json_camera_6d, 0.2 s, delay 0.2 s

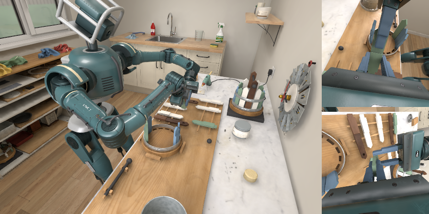R 100 -29 897, 22 35 91, 29 -92 28, 7. L 113 -22 938, -29 92 -27, -93 -21 30, 30. Base. Camera 1501, 2 -85 -53
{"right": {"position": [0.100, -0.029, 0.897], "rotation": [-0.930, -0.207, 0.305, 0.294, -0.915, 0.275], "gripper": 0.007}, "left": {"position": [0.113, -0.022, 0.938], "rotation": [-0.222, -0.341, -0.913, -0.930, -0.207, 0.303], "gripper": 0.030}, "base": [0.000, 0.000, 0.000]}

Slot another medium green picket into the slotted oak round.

{"right": {"position": [0.100, -0.029, 0.897], "rotation": [-0.929, -0.206, 0.306, 0.294, -0.915, 0.276], "gripper": 0.000}, "left": {"position": [0.113, -0.022, 0.938], "rotation": [-0.222, -0.341, -0.914, -0.930, -0.207, 0.303], "gripper": 0.042}, "base": [0.000, 0.000, 0.000]}
